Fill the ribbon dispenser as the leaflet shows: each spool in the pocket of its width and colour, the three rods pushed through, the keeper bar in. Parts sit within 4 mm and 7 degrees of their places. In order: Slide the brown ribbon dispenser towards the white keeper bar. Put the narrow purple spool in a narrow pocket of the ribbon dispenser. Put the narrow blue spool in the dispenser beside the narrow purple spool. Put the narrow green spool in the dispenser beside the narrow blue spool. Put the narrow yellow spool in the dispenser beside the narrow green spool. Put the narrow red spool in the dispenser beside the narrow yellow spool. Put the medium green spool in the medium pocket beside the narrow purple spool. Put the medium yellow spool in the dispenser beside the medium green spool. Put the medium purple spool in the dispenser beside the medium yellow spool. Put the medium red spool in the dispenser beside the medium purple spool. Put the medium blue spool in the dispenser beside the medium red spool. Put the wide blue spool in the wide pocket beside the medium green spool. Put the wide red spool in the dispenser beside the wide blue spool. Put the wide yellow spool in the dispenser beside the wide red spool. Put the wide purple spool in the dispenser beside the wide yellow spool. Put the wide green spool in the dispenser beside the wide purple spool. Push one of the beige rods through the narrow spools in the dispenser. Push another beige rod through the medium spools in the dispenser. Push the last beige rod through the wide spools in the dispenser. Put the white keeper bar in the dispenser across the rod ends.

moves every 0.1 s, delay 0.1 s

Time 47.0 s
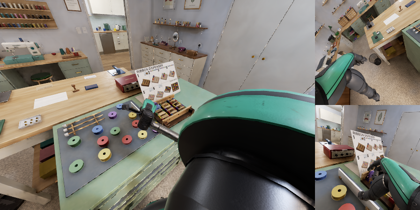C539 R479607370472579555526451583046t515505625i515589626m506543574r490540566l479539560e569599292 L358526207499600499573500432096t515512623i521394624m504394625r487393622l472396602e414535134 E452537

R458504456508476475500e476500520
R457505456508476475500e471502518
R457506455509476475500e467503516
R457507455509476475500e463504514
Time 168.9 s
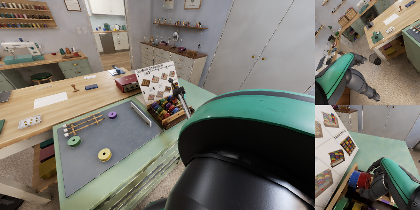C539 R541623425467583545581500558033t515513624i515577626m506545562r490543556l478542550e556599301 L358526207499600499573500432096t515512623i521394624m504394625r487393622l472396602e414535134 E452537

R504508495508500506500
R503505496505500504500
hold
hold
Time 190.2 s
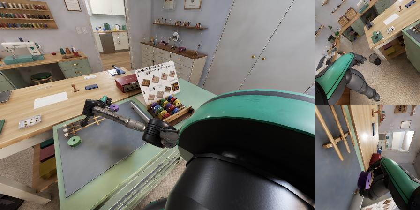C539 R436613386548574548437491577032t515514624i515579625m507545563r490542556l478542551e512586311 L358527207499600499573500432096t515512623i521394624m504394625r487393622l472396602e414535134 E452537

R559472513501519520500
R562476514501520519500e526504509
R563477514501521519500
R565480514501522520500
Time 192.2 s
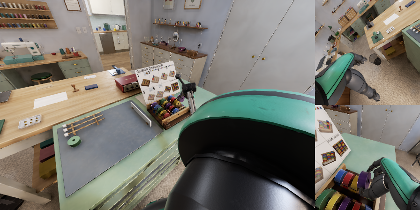C539 R552609410471588538580500560032t516514624i515579625m507545563r490543556l478542551e554603295 L358526207499600499573500432096t515512623i521394624m504394625r487393622l472396602e414535134 E452537

hold
R501501499500501500500
R501501498
hold
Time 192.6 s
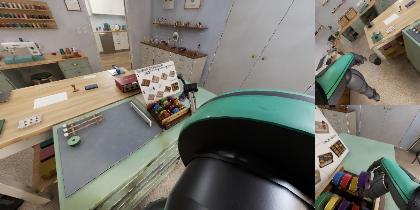C539 R553609410471588539581501559032t516514624i515579625m507545563r490543556l478542551e553603295 L358526207499600499573500432096t515512623i521394624m504394625r487393622l472396602e414535134 E452537

R501502499
R500510500
R499519500501500500500
R498525500
R498525499501500501500
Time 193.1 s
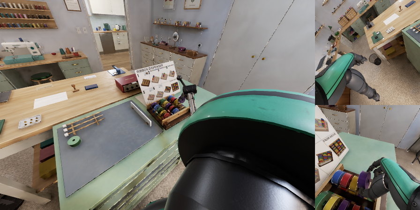C539 R552614410472587539581500559032t516514624i515579625m507545563r490543556l478542551e553604293 L358526207499600499573500432096t515512623i521394624m504394625r487393622l472396602e414535134 E452537

R499518499
R501512499
R501507499t500512499
R501506499
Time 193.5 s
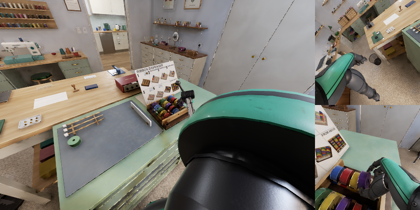C539 R551621411471587540581500559032t516514624i515579625m507545563r490543556l478542551e552604291 L358526207499600499573500432096t515512623i521394624m504394625r487393622l472396602e414535134 E452537

R501506498502500502500
R502507497505500504500
R504508495507500506500
R505508494509500507500
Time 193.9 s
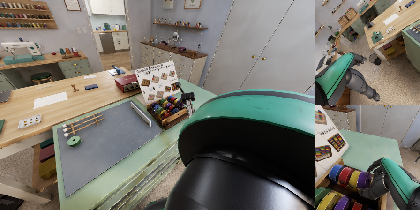C539 R552623411468584544581500559033t516514625i515579625m507545563r490543556l478542551e552605287 L358526207499600499573500432096t515512623i521394624m504394625r487393622l472396602e414535134 E452537

R505509494509500507500e498503492
R504508495508501506500e503501495
R503506496505501504500
hold
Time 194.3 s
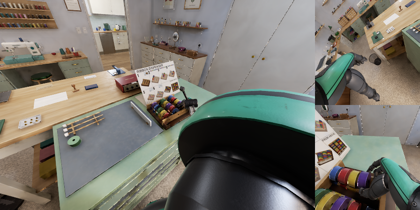C539 R553624410462575554581499559033t516514625i515579625m507545563r490543556l479542550e555606282 L358526207499600499573500432096t515512623i521394624m504394625r487393622l472396602e414535134 E452537

hold
hold
R501507499500500502500t500507500i500494500
Rt500501500i500500501
Rt500499500i500501500
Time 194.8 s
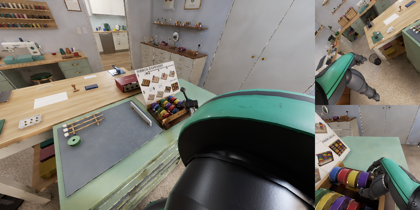C539 R553624409461575554581499559033t515514625i515579625m507545563r490543556l479542550e555606281 L358526207499600499573500432096t515512623i521394624m504394625r487393622l472396602e414535134 E452537

Rt500498500i500501500
Rt500497500i500501499
Rt500497500i500502500
Rt500493500i500508500m500499504r500498503l500498502
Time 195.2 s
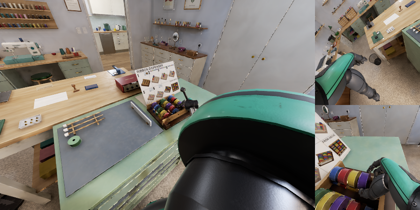C539 R553624409461575554581500559036t515511625i515581625m507545563r490543556l479542550e555606282 L358526207499600499573500432096t515512623i521394624m504394625r487393622l472396602e414535134 E452537

Rm500498507r500497505l500498506
Rm500498508r500498509l500498506
Rm500500506l499500508
Rm500501505r500499506l499499509
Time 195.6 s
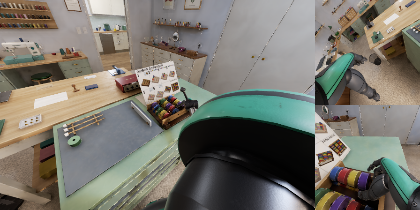C539 R553624409462575554581499558045t515505625i515588626m507542570r490540562l479539555e555607282 L358526207499600500573500432096t515512623i521394624m504394625r487393622l472396602e414535135 E452537

Rr499500507l500500508
R502503502r499501507l500500506
R502493502l500501504
R501478501501499501500
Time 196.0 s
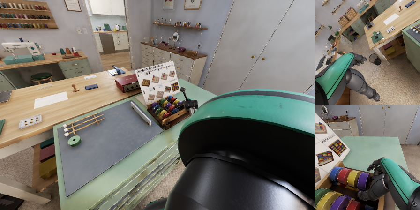C539 R553624409462575554581500558046t515505625i515588625m507544574r489540570l478539563e555607282 L358526207499600499573500432096t515512623i521394624m504394625r487393622l472396602e414535134 E452537

R498463498501498500500r500501499l501499499
R486462491502495496500r501500496l501499497
R468473482503490489500r501500495l501499496e499499502
R452487475504485484500r501499497l501500498
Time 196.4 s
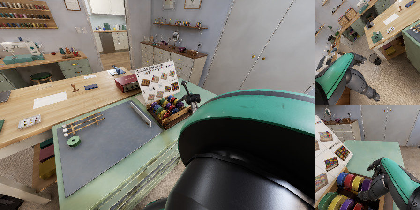C539 R548610407462575554578495562046t515505625i515589625m507544574r490541569l479538563e556606281 L358526207499600499573500432096t515512623i521394624m504394625r487393622l472396602e414535134 E452537

R444495471505482481500r500500498l500500498e503501492
R441499470506481480500e505500495
R441500469506481480500e502500499
R440500469506481480500l500501499e496500505
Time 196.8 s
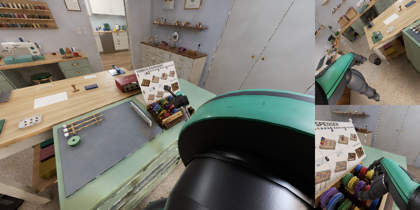C539 R525607396472581551555471578046t515505625i515589625m507544574r490540566l479538560e561606274 L358526207499600499573500432096t515512623i521394624m504394625r487393622l472396602e414535134 E452537

R440500469506481480500e493501510
R440500469506481480500e490501515
R440502469506481480500e487501519
R440503469505481480500e483501523
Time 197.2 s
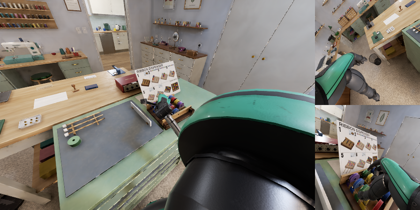C539 R499607383483584552521452585046t515505625i515589625m507544574r490541566l479539559e561606274 L358526207499600499573500432096t515512623i521394624m504394625r487393622l472396602e414535134 E452537

R441504469505481480500
R441505469505481480500
R440505469506481480500
R440506469506481480500
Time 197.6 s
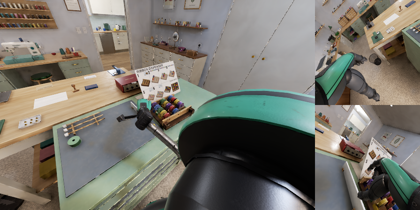C539 R474608371494583555483444581046t515505625i515589625m507544574r490541566l479539559e555607280 L358526207499600499573500432096t515512623i521394624m504394625r487393622l472396602e414535134 E452537

R441507468506481480500e461499526
R441507468505481480500e457497525
R441507469505481480500
R440507469505481480500e450492521
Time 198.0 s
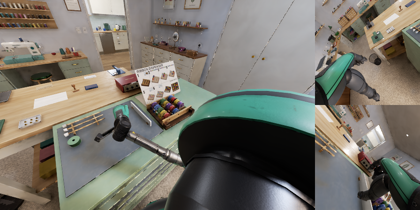C539 R449610358503578562446449567046t515505625i515589625m507544574r490541566l479539559e542606287 L358526207499600499573500432096t515512623i521394624m504394625r487393622l472396602e414535134 E452537

R441508469505481480500e449487524
R441509469505481480500e448481529
R441509469505481480500e445475530
R442509470505481480500e442473520
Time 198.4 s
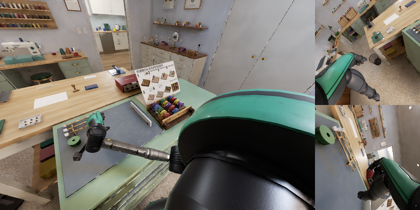C539 R423613346509571570417466545046t515505625i515589625m507544574r490541566l479539559e525601297 L358526207499600499573500432096t515512623i521394624m504394625r487393622l472396602e414535134 E452537

R444509470505481481500e440474505
R449508472504483482500
R456507475503485485500
R467505481502489489500
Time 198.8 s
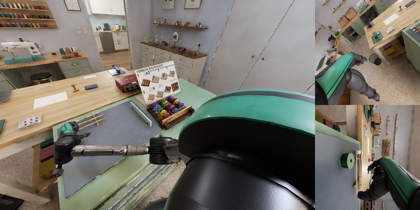C539 R400617335510562578403489521046t515505625i515589625m507544574r490541566l479539559e506592297 L358526207499600499573500432096t515512623i521394624m504394625r487393622l472396602e414535134 E452537

R478503487501492493500e468479495
R489502492500495496500e477482500
hold
R501500499
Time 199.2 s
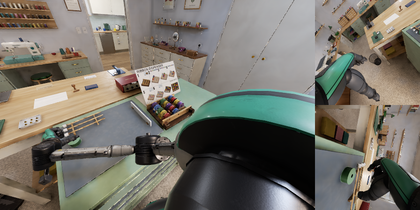C539 R392618330508560580401499511046t515505625i515589625m507544574r490541566l479539559e500588296 L358526207499600499573500432096t515512623i521394624m504394625r487393622l472396602e414535134 E452537

hold
hold
R501508499e488489501
R501516499e487487503
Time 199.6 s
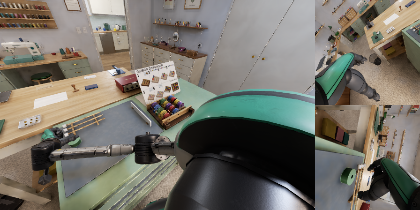C539 R391618330508560579401499511046t515505625i515589625m507544574r490541566l479539559e499588297 L358526207499600499573500432096t515512623i521394624m504394625r487393622l472396602e414535134 E452537

R502521501500500499500e486486503
R502521501e486487500
R503519500e486488498
R502515499e486489496
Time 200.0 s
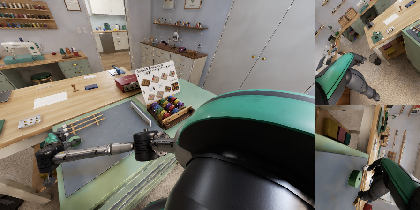C539 R391627331509560579401500511046t515505625i515589625m507544574r490541566l479539559e498586299 L358526207499600499573500432096t515512623i521394624m504394625r487393622l472396602e414535134 E452537

R502513499e486490495
R503511499e486491495
hold
R502501500
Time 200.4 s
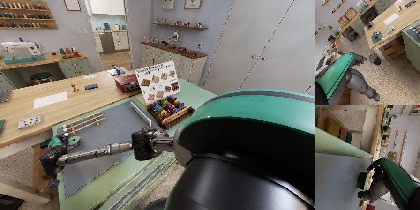C539 R391632331509560579401500511046t515505625i515589625m507544574r490541566l479539559e498585300 L358526207499600499573500432096t515512623i521394624m504394625r487393622l472396602e414535134 E452537

hold
hold
Ri500498500
Rt500506500i500492500
Rt500510500i500489500
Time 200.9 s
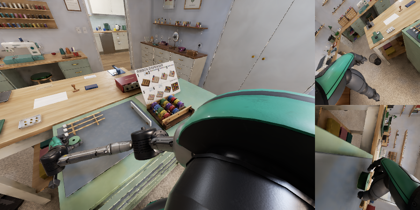C539 R391632331508560579401500511046t515505625i515588625m507544574r490541566l479539559e497585300 L358526207499600499573500432096t515512623i521394624m504394625r487393622l472396602e414535134 E452537

Ri500489500
Rt500509500i500488500
Rt499498500i500498500
Rt500503499i501495499m500500499r500500499l500500499
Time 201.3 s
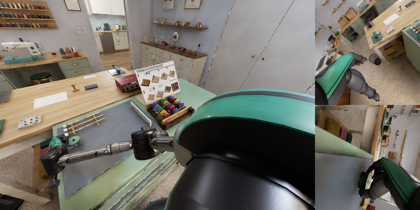C539 R391632331508560579401500511034t515512625i515577626m507544574r490541566l479539559e497585300 L358526207499600499573500432096t515512623i521394624m504394625r487393622l472396602e414535134 E452537

Rt500509499i501492499m500500497r500500497l500500497
Rt501512499i501491499l501500497
Rt501514499i501489499m500500497r500500497
Ri501488498m500500497r500500497l501501498
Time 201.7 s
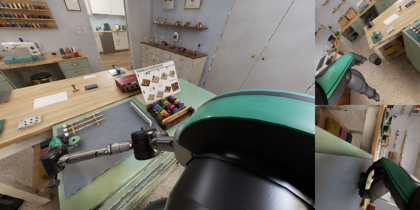C539 R391632331508560579401500511033t515512625i515577626m507544571r490540563l479539557e497585300 L358526207499600499573500432096t515512623i521394624m504394625r487393622l472396602e414535134 E452537

Ri501487498m500500497l501500498
Rm500500497r500500497l500500498
R503498499m500500497r500500497l500500498
R503489499
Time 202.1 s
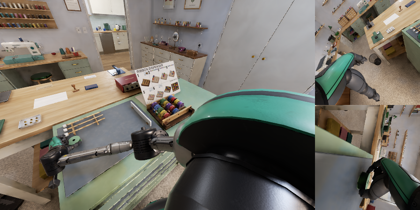C539 R391632331508560579401500511033t515512625i515577625m507544568r490540560l479540555e498585300 L358526207499600499573500432096t515512623i521394624m504394625r487393622l472396602e414535134 E452537

R503478500m500500497r500501497l500501498
R506466502499502502500
R514460505498505504500
R531464513498510508500m500501498r499501499l500501499
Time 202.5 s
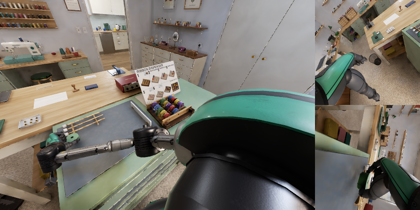C539 R393621331509561578401498513033t515512625i515577625m507544564r490541557l479541552e501584304 L358526207499600499573500432096t515512623i521394624m504394625r487393622l472396602e414535134 E452537

R547472521497516512500
R557478526496520514500e531506518
R560480527496521515500r500501499
R561481528496521516500
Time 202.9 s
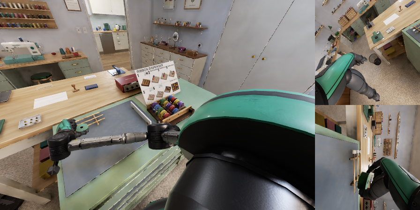C539 R412610340514568572408482535033t515512625i515577625m507545563r490542557l478542552e517588312 L358526207499600499573500432096t515512623i521394624m504394625r487393622l472396602e414535134 E452537

R561481527496521516500
R561481527496522515500
R561483528496522515500e530499507
R562486528496522516500e531498506
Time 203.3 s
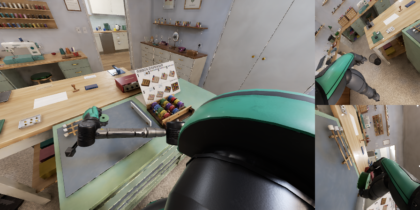C539 R437602351517576563429465561033t515512625i515577625m507545563r490542556l478542551e535590316 L358526207499600499573500432096t515512623i521394624m504394625r487393622l472396602e414535134 E452537

R563489528495522516500e532498504
R564493528495522516500e532498501
R565494529495523516500e532496499
R566497529496523516500e532495497
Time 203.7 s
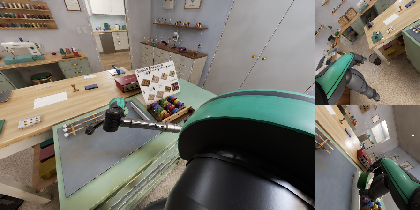C539 R462597362515584553460457581033t515512625i515577625m507545563r490542556l478542551e555588316 L358526207499600499573500432096t515512623i521394624m504394625r487393622l472396602e414535134 E452537

R566500528495523516500
R566503528495522516500
R567505528495523516500
R568507528495523517500
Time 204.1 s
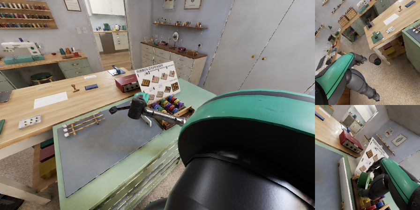C539 R488597373508590543497457590033t515512625i515577625m507545563r490542556l478542551e573585311 L358526207499600499573500432096t515512623i521394624m504394625r487393622l472396602e414535134 E452537

R568509528495523517500
R567511527495522516500
R566512527495522516500e504509485
R566514527495522517500e498509489
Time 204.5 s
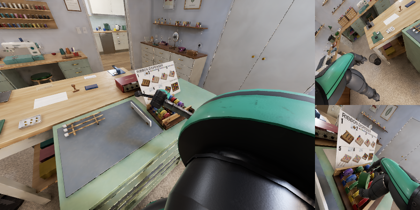C539 R514600385498594535534468588033t515512625i515577625m507545563r490542556l478542551e583587299 L358526207499600499573500432096t515512623i521394624m504394625r487393622l472396602e414535134 E452537

R565515526495522517500e493510493
R564516525496522516500e489509499
R562516524496521516500e488506506
R554514521496518514500
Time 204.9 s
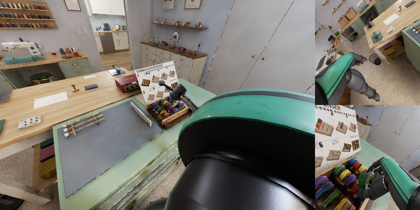C539 R540605396486594531565485574033t515512625i515577625m507545563r490542556l478542551e583591292 L358526207499600499573500432096t515512623i521394624m504394625r487393622l472396602e414535134 E452537

R544512517497515511500
R532510512498511508500
R521507507499507505500
R511504503499504503500
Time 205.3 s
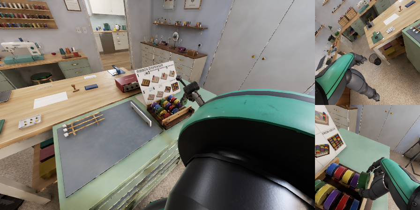C539 R556609402477592531579499561033t515512625i515577625m507545563r490542556l478542551e581592292 L358526207499600499573500432096t515512623i521394624m504394625r487393622l472396602e414535134 E452537

hold
hold
hold
hold
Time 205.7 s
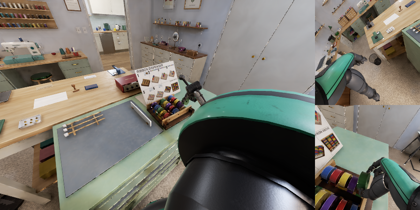C539 R558610403477592531581501559033t515512625i515577625m507545563r490542556l478542551e581592293 L358526207499600499573500432096t515512623i521394624m504394625r487393622l472396602e414535134 E452537

hold
R500502498
hold
R501502498
R501502498
hold
R500503499
R500510499501500501500
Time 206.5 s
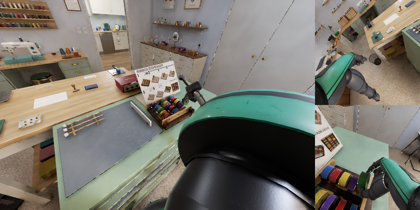C539 R558610403477592531581501559033t515512625i515577625m507545563r490542556l478542551e581592293 L358526207499600499573500432096t515512623i521394624m504394625r487393622l472396602e414535134 E452537

R499519499
R498524499501501501500e492501508
R499523500502501501500
R500517500
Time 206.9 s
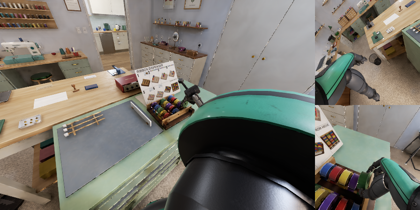C539 R557617403476592532581500558033t515512625i515577625m507545563r490542556l478542551e580593290 L358526207499600499573500432096t515512623i521394624m504394625r487393622l472396602e414535134 E452537

R500511499
R500506499
R500506499
R501506498502500502500
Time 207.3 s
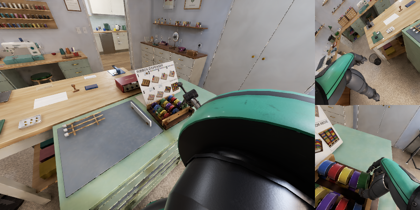C539 R557621404476591533581500558033t515512625i515577625m507545563r490542556l478542551e579594290 L358526207499600499573500432096t515512623i521394624m504394625r487393622l472396602e414535134 E452537

R502507496505500504500
R504508494508500506500
R505509493509500507500
R504510494509500507500
